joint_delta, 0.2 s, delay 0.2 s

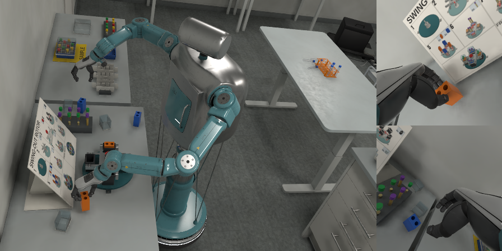R joints 41 80 -44 118 48 -69 63, 449 -424 202, 0 0 -100, 93 -36 0, 50, tips 15 14 125, 21 79 126, 4 79 125. L joints 58 29 -57 68 41 -56 27, 633 225 99, 0 1 -100, -99 12 0, 25, tips 15 -28 124, 21 -67 125, 4 -68 125. Torso joints 405. Base. Camera 893 1137 1329, -46 -61 -64, -87 47 18

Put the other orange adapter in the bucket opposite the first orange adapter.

R500500500500500500500499t500500500i500500500m500500500 L522564510596737477176485t503473490i499518494m500509497 B500500500
